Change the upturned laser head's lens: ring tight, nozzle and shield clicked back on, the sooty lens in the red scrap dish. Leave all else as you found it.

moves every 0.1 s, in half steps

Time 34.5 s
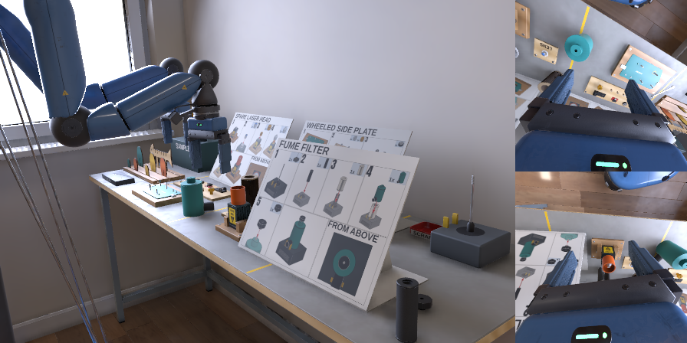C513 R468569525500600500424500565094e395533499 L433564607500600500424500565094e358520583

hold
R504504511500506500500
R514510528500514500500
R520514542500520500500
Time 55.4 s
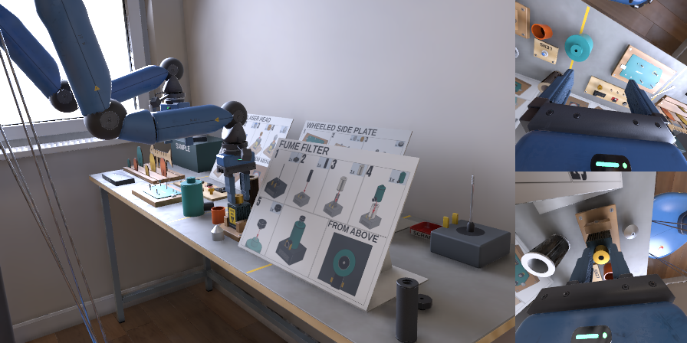C513 R483596544500600500416500446035e412531508 L433564607500600500424500565094e358520583

hold
R500500500500508500500
R500500500500546500500
R500500500500588500500
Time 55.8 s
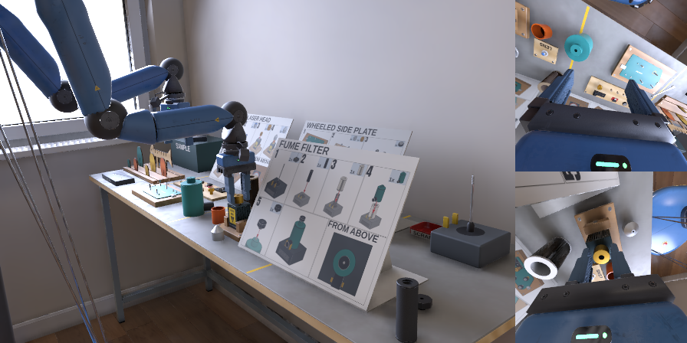C513 R483596544500600500409500459035e412531508 L433564607500600500424500565094e358520583

R500498500500606500500
R500498500500610500500
R500500500500610500500
R498500500500610500500
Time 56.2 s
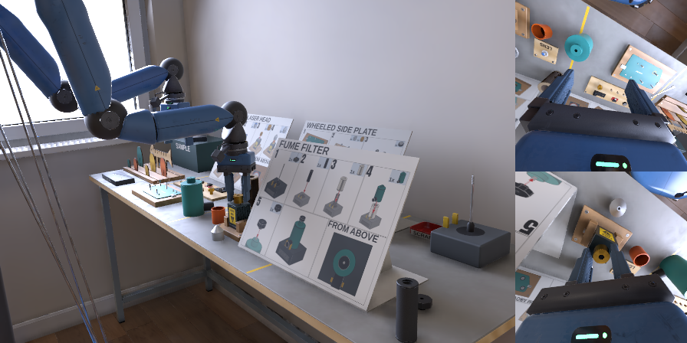C513 R483596544500600500408500539035e412531508 L433564607500600500424500565094e358520583

R498500500500610500500
R500500500500610500500
R500500500500610500500
R500498500500610500500
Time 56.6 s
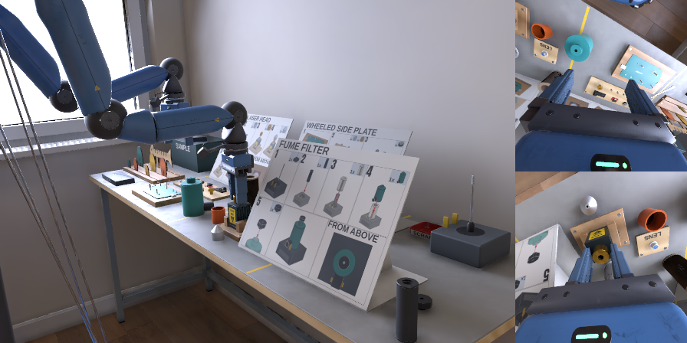C513 R483596544500600500467500594035e412531508 L433564607500600500424500565094e358520583

R500498500500610500500
R500500500500610500500
R500500500500608500500
R500500500500610498500
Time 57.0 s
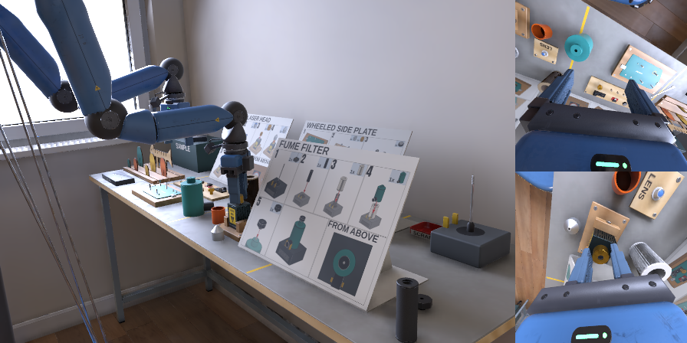C513 R483596544500600500547500588035e412531508 L433564607500600500424500565094e358520583

R500498500500610498500
R498498500500610500500
R498500500502610500500
R500500500500610500500
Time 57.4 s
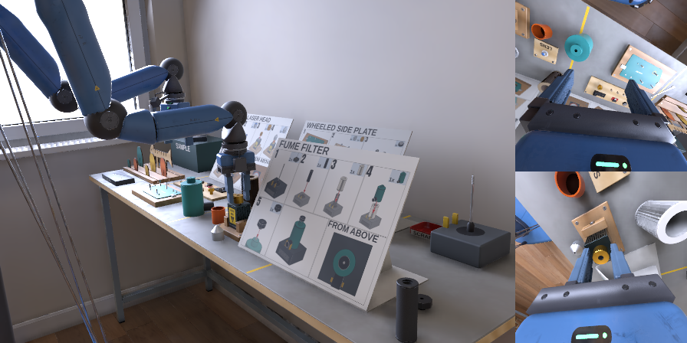C513 R482596545500600500597500524035e412531508 L433564607500600500424500565094e358520583

R500500498500608500500
R500500500500610500500
R500500500500610500500
R500498500500602500481
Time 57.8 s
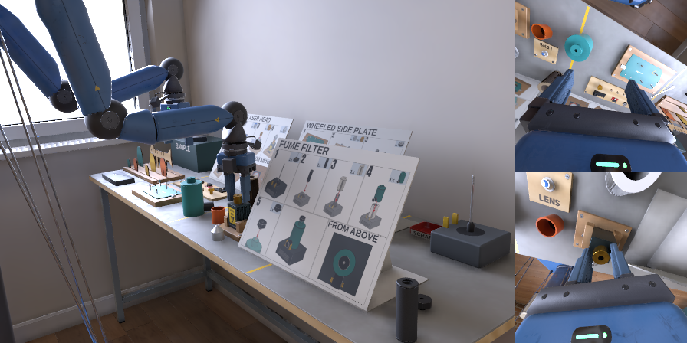C513 R483596544500600500583500445035e412531508 L433564607500600500424500565094e358520583

R500498500500564500500
hold
hold
hold
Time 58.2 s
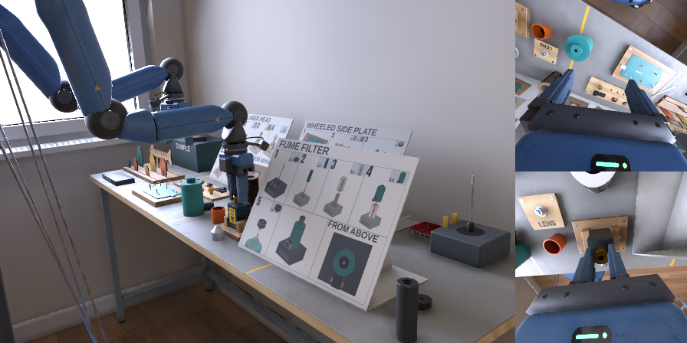C513 R483596544500600500565500424026e412531508 L433564607500600500424500565094e358520583

hold
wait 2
R498500500500454498500
R498500500500408500500
R500500500500392500500
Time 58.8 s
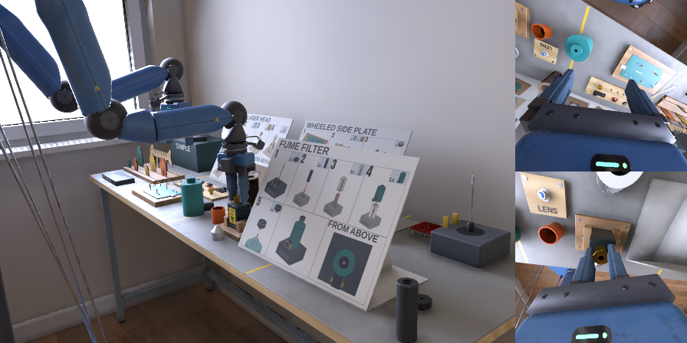C513 R483596545500600500586500450026e412531508 L433564607500600500424500565094e358520583

R500500498500390500500
R500500498500390500500
R500500498500390500500
R500500498500390500500
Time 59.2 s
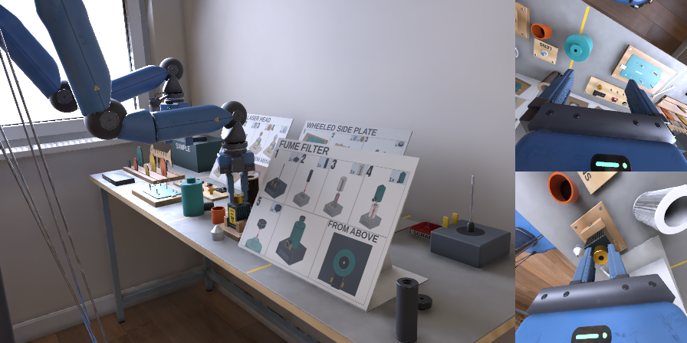C513 R482596545500600500595500530026e412531508 L433564607500600500424500565094e358520583

R500500498500390500500
R502500498500390500500
R502500498500390500500
R502500500500390500500
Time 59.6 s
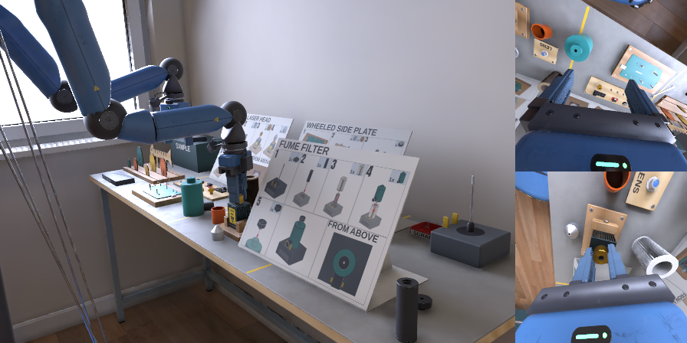C513 R482596544500600500542500591026e411531508 L433564607500600500424500565094e358520583

R502500500500390500500
R502500500500390500500
R502500500500390500500
R502500500500390500500
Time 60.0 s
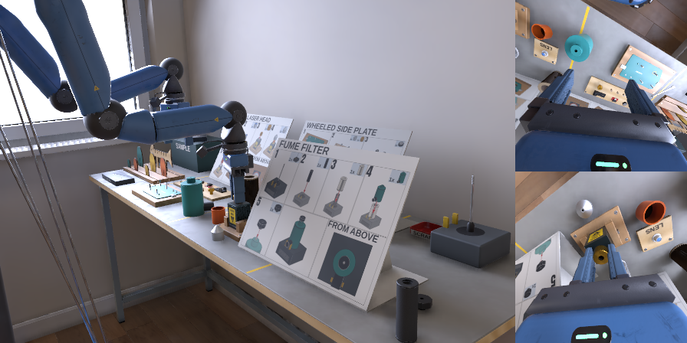C513 R482596544500600500461500592026e411531508 L433564607500600500424500565094e358520583

R502500500500390500500
R502500500500390500500
R502500500500390500500
R502500502500390500500
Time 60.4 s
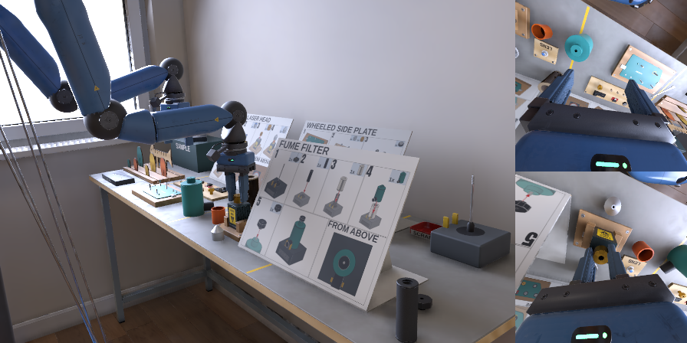C513 R482595544500600500406500533026e412531508 L433564607500600500424500565094e358520583

R502500502500390500500
R502500502500390500500
R500500502500398500510
R500500502500436500509
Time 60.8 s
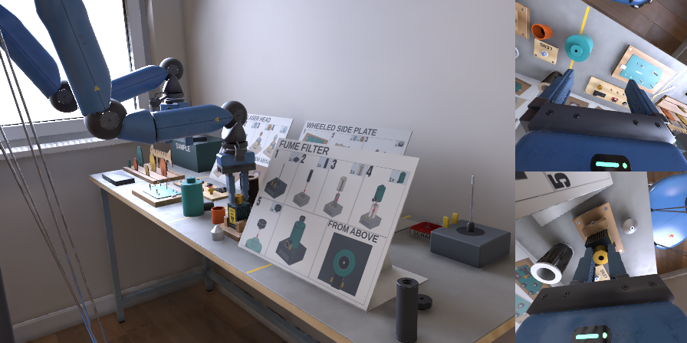C513 R483595544500600500411500455026e412531508 L433564607500600500424500565094e358520583

hold
hold
R500500500500508500500
R500500500500546500500
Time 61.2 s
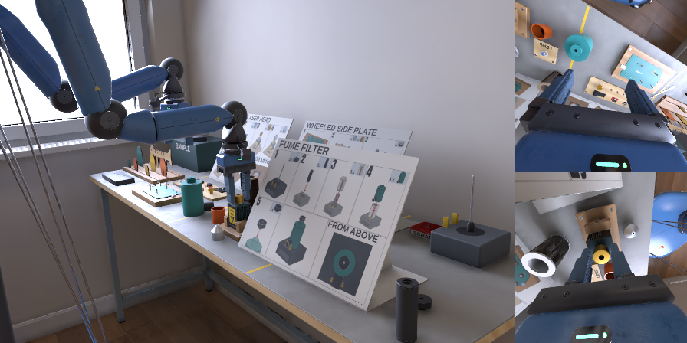C513 R483596544500600500415500447036e412531508 L433564607500600500424500565094e358520583

R500498500500588500500
R500498500500606500500
R500500500500608500500
R500500500500610500500
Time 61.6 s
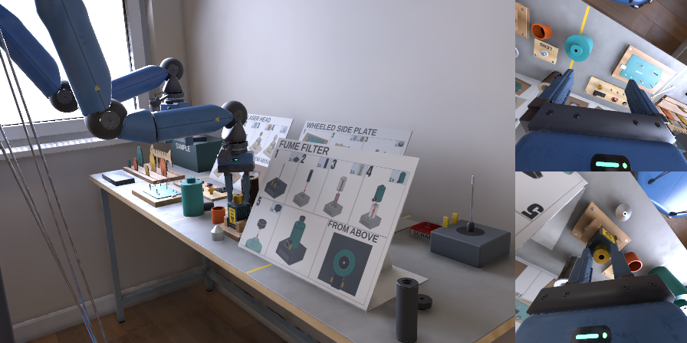C513 R483596544500600500402500518035e412531508 L433564607500600500424500565094e358520583

R500500500500610500500
R498498500500610500500
R498498500500610500500
R500500500500610500500
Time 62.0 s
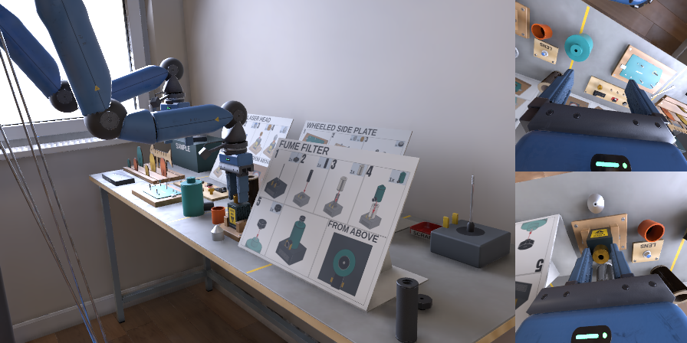C513 R482595544500600500448500585035e412531508 L433564607500600500424500565094e358520583

R500500500500610500500
R500500500500610500500
R500500500500610500500
R500500500500610500500
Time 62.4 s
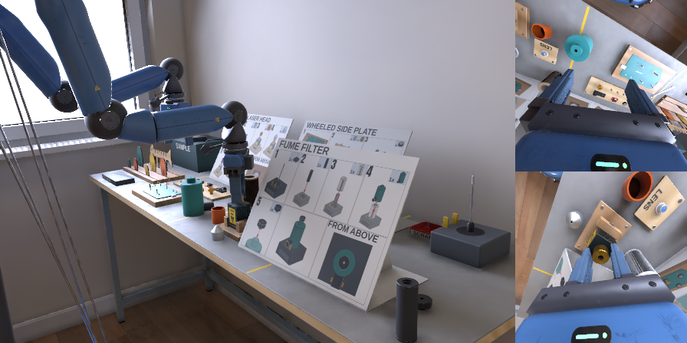C513 R483596544500600500528500596035e412531508 L433564607500600500424500565094e358520583

R500498500500610498500
R500498500500610498500
R498500500500610500500
R498500500500610500500
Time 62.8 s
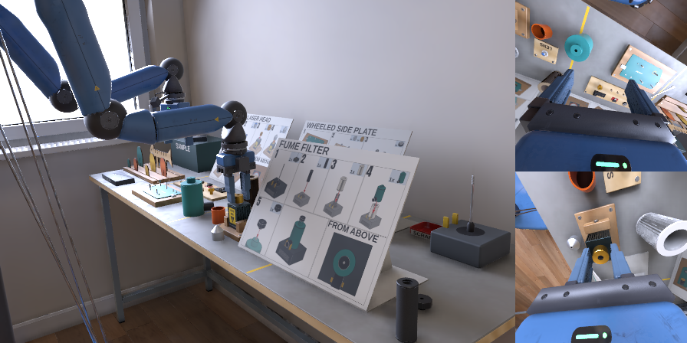C513 R483596544500600500590500544035e412531508 L433564607500600500424500565094e358520583

R500500500500610500500
R500500500502610500500
R500498500502610500500
R500498498500610500500
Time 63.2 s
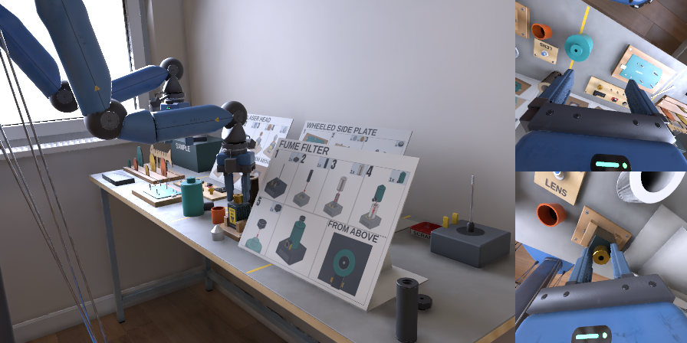C513 R482596545500600500593500463035e412531508 L433564607500600500424500565094e358520583

R500500498500602500481
R500500500500564500500
hold
hold
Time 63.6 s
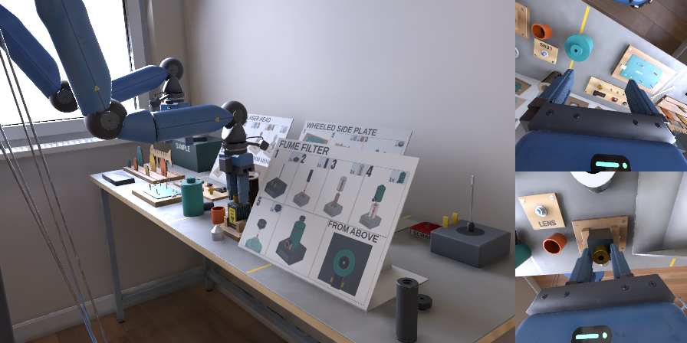C513 R483596544500600500565500424028e412531508 L433564607500600500424500565094e358520583

R500500500500500500500
hold
hold
hold
R500500500500454500500
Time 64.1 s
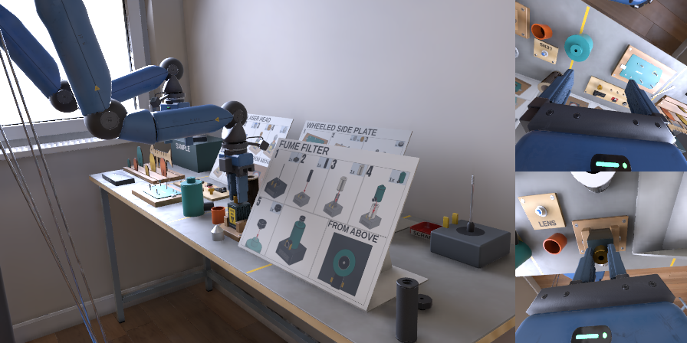C513 R483596544500600500568500427026e412531508 L433564607500600500424500565094e358520583

R500500500500408500500
R500500500500392500500
R500500500500390500500
R500500500500390500500
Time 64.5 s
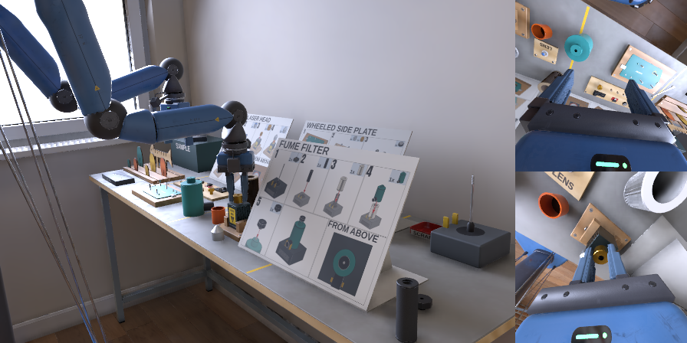C513 R482595544500600500600500499026e412531508 L433564607500600500424500565094e358520583

R500500498500390498500
R500500498500390498500
R500500498500390500500
R502500500500390500500
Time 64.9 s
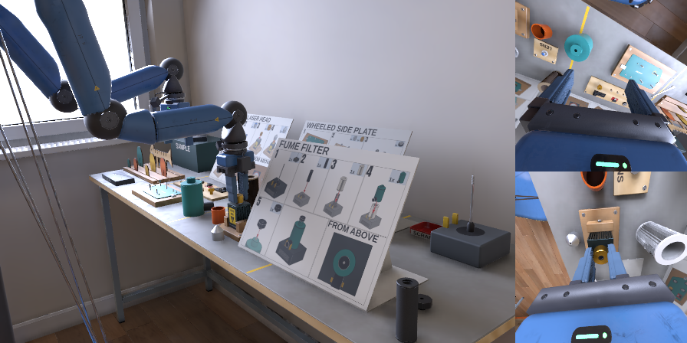C513 R482595544500600500568500573026e412531508 L433564607500600500424500565094e358520583

R502500500500390500500
R502500500500390500500
R502500500500390498500
R502500500500390498500
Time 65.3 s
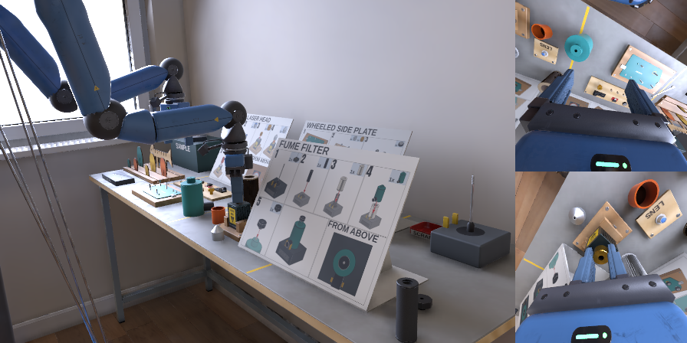C513 R482595544500600500492500600026e411531508 L433564607500600500424500565094e358520583

R502500500500390500500
R502500500500390500500
R502500500500390500500
R502500500500390500500
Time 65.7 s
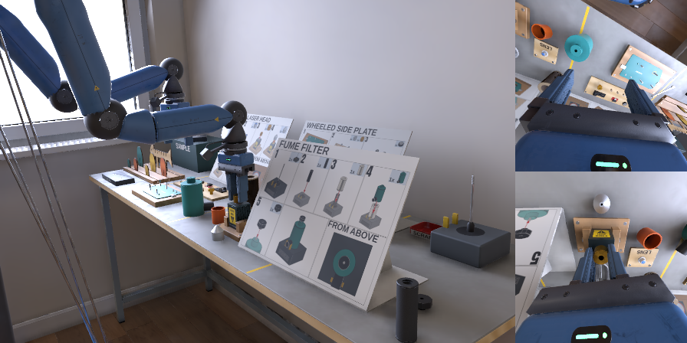C513 R482595544500600500421500561026e412531508 L433564607500600500424500565094e358520583

R502500500500390500500
R502500502500390500500
R502500502500390500500
R500500502500390500500
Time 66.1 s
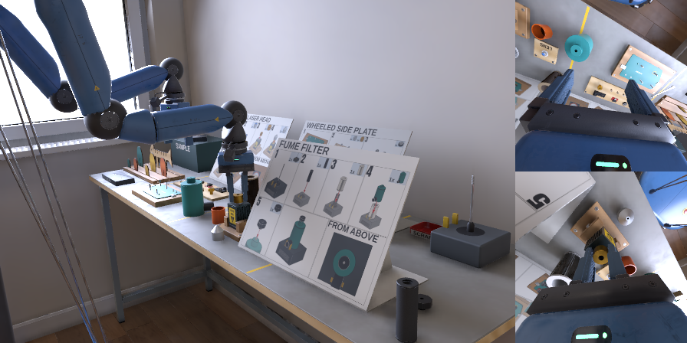C513 R482595544500600500402500483026e412531508 L433564607500600500424500565094e358520583

R500500502500396500510
R500500502500436500509
R500500502500478500500
R500500502500496500500
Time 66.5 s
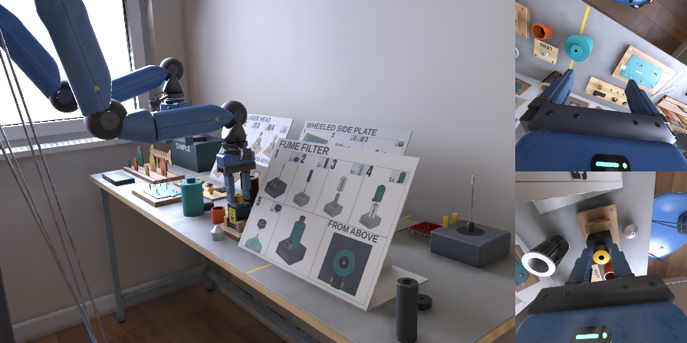C513 R483595544500600500416500446036e412531508 L433564607500600500424500565094e358520583

R500500500500508500500
R500498498500548500500
R498498498500590500500
R498500500500608500500
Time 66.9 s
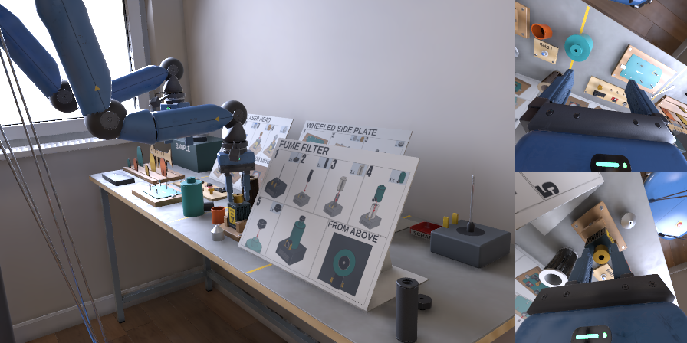C513 R482595544500600500401500489035e412531508 L433564607500600500424500565094e358520583

R498500500500612500500
R500500500500614500500
R500500500500604500481
R500500500500566500500
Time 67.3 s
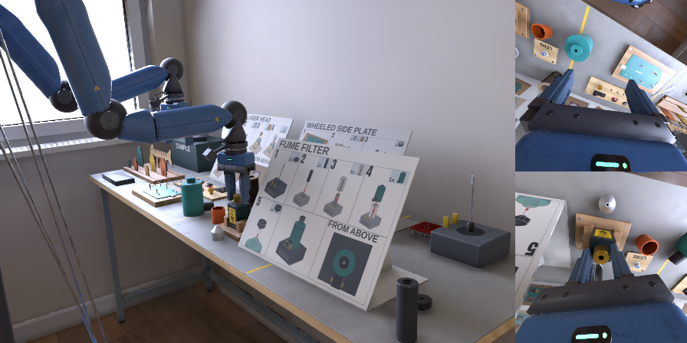C513 R482595544500600500421500562035e412531508 L433564607500600500424500565094e358520583

hold
hold
hold
hold
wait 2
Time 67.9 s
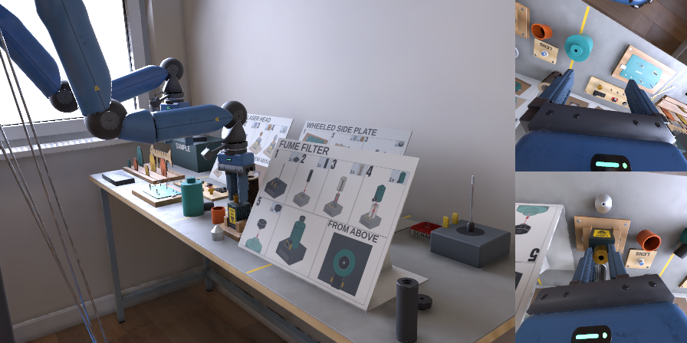C513 R482595544500600500424500565027e412531508 L433564607500600500424500565094e358520583

R500498500500454500500
R500498500500406500500
R500498500500388500500
R500498500500386500500
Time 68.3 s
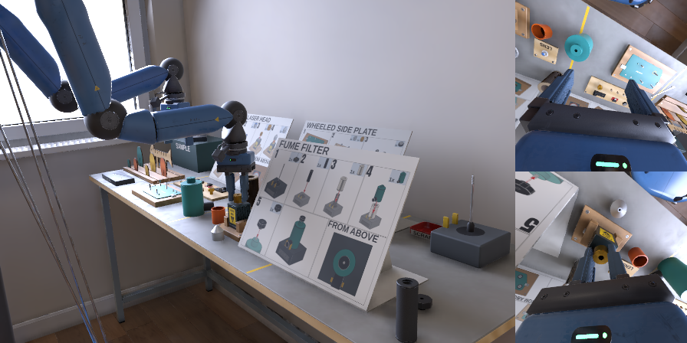C513 R482595544500600500401500515027e412531508 L433564607500600500424500565094e358520583

R500494500500388500500
R500492500500396500500
R500494500500434500500
hold
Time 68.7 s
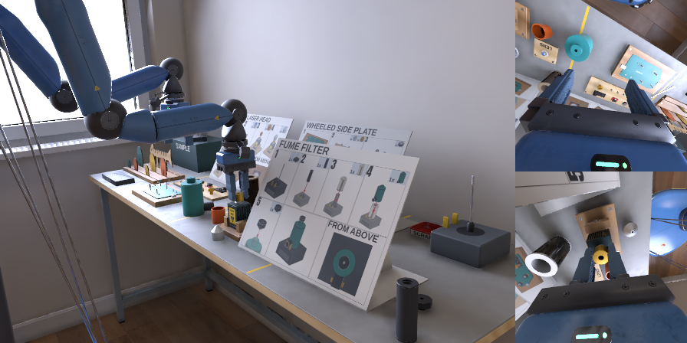C513 R483594544500600500414500450027e412531508 L433564607500600500424500565094e358520583

hold
hold
R496476501
R487458506500504500500
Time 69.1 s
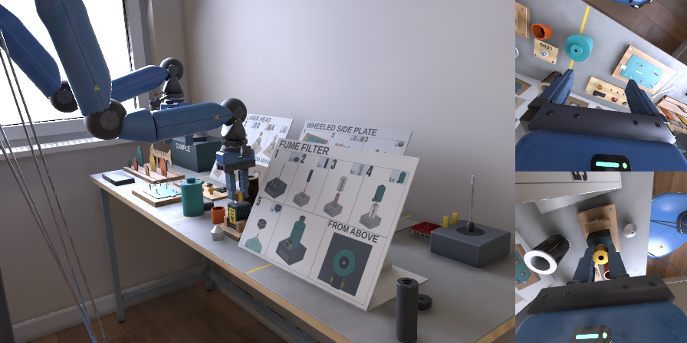C513 R482592545500600500416500446027e411531508 L433564607500600500424500565094e358520583

R464478521500534500500
R442512534500566500500
R435538539500578500500
R438556537502580500500
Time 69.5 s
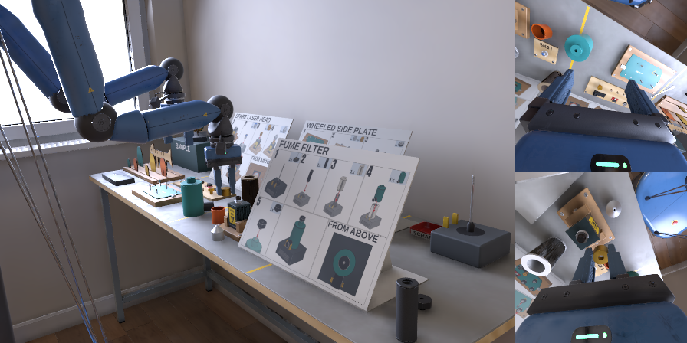C513 R472593551500600499401500484027e405532506 L433564607500600500424500565094e358520583

R444566534502580500500
R449568531502582500500
R458566526502582500500
R467560519500582500500
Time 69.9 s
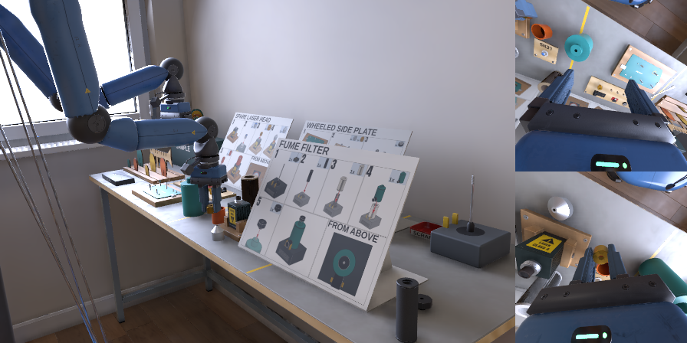C513 R461608558500600500410500543027e402533506 L433564607500600500424500565094e358520583

R478548513500582500500
R487538508502574500500
R495526503502546500500
R498514502500516500513
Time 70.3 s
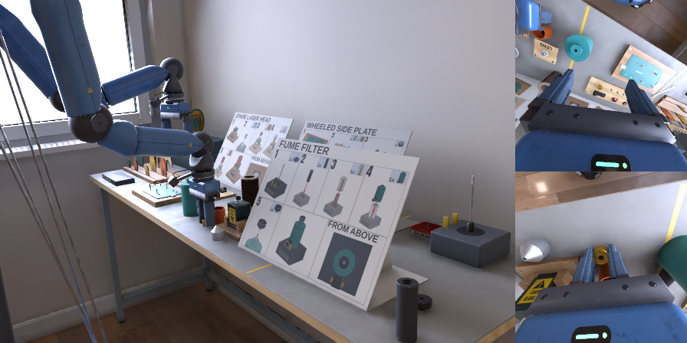C513 R457617560500600500442500582027e403532507 L433564607500600500424500565094e358520583

R500506500
hold
hold
hold
hold
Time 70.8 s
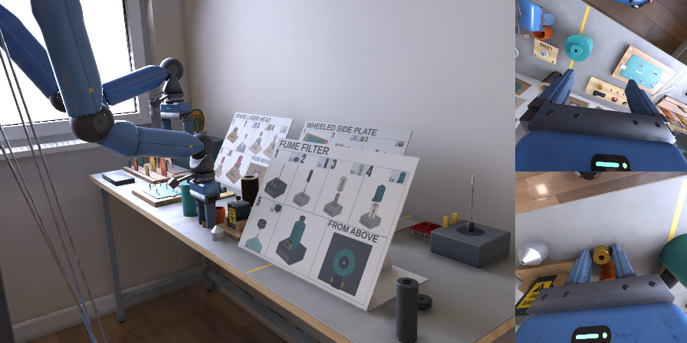C513 R457618560500600500443500582040e403532507 L433564607500600500424500565094e358520583

R502474498
R505448495
R516430488
R529420482500500500490
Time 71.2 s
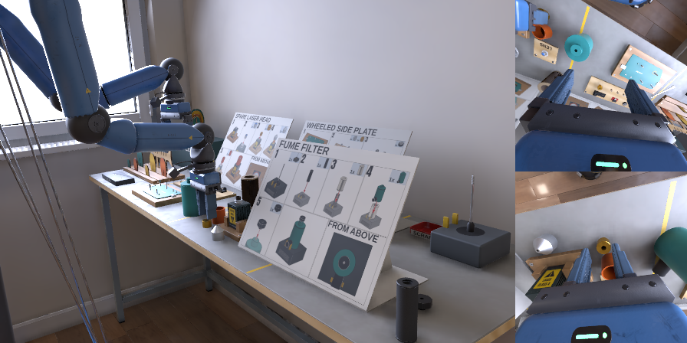C513 R458611559500600500443500582040e402533505 L433564607500600500424500565094e358520583

R542422474
R554430468
R565440461
R569450458
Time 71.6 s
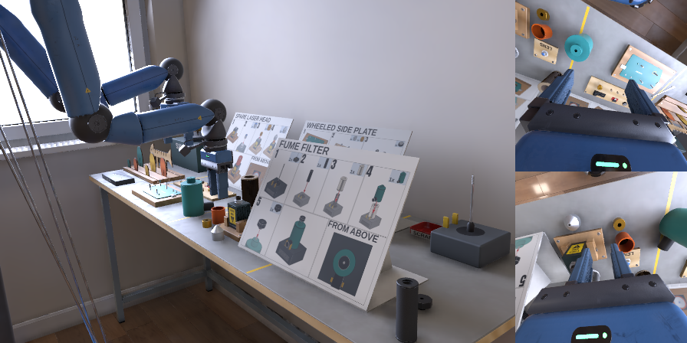C513 R470593552500600500443500582030e405532506 L433564607500600500424500565094e358520583

R565476461
R556502466
R534520477
R513526492500500500480
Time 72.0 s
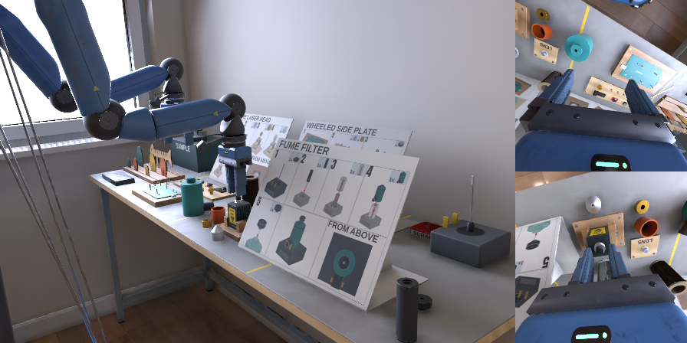C513 R482592544500600500443500582030e411531508 L433564607500600500424500565094e358520583

R502518498
R500506500
hold
hold
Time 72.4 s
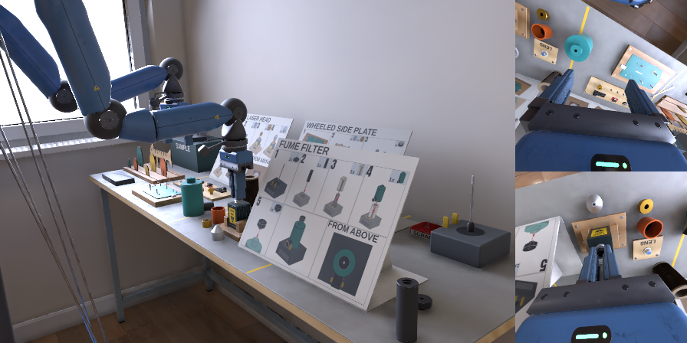C513 R483594544500600500443500582013e412531508 L433564607500600500424500565094e358520583

R498480500
R492458501
R467462501
R439486501 L498498500
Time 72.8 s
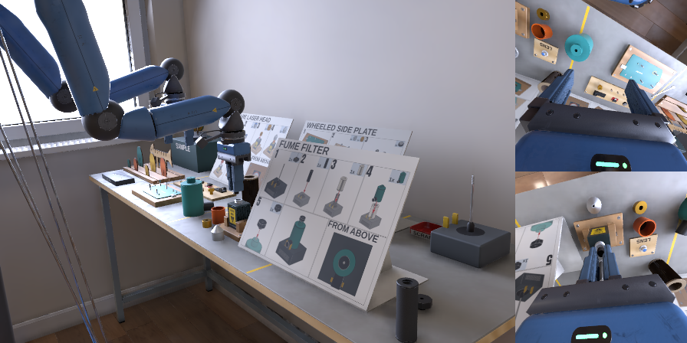C513 R480588544500600500443500582013e409532507 L433564607500600500424500565094e358520583

R427520501
R429550501
R439570503
R451578503
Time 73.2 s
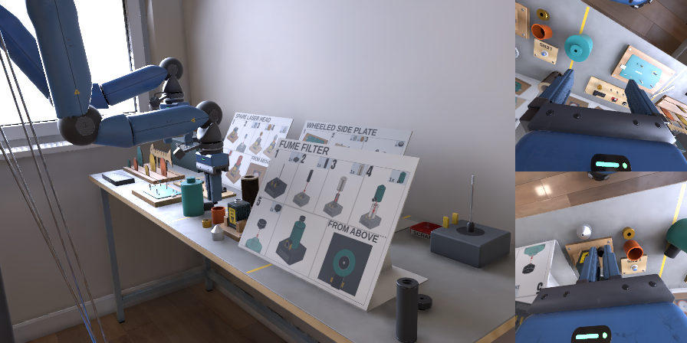C513 R465597545500600500443500582013e398533501 L433564607500600500424500565094e358520583

R465576501
R478568501
R486554500
R494542501
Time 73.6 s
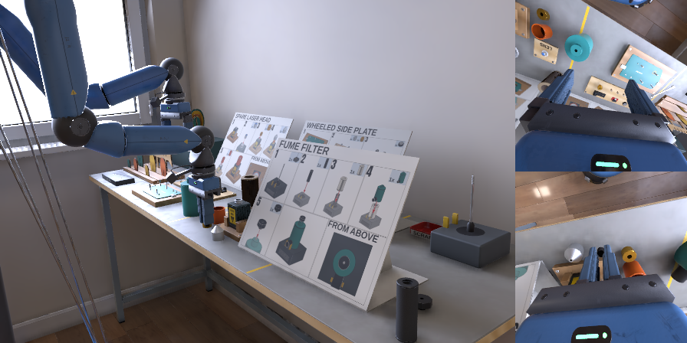C513 R459612545500600500443500582013e396533500 L433564607500600500424500565094e358520583

R498528500
R500516500500500500513
R500508500
hold
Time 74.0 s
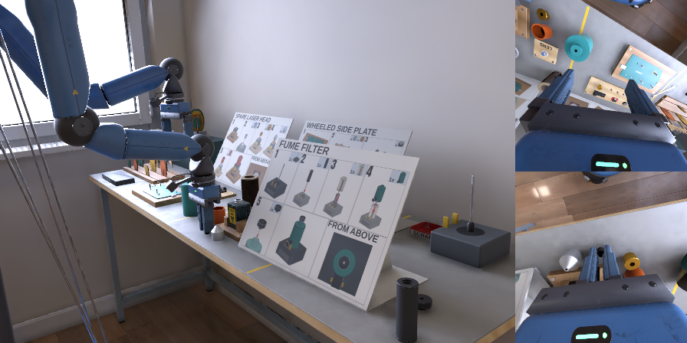C513 R459616545500600500443500582013e397533501 L433564607500600500424500565094e358520583

hold
hold
hold
hold
